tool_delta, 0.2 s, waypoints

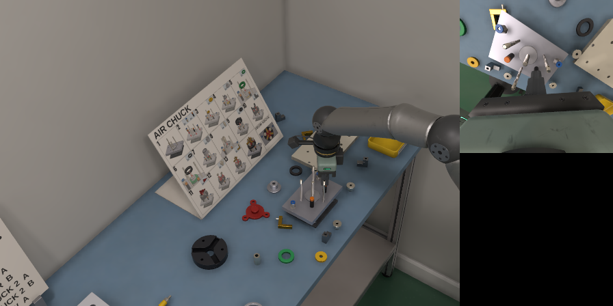R 160 1157 1051, 0 100 0, 7 0 100, 0. Base. Camera 1256, -6 70 71, 100 9 0

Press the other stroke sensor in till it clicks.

R500500514501500500500 B500500500
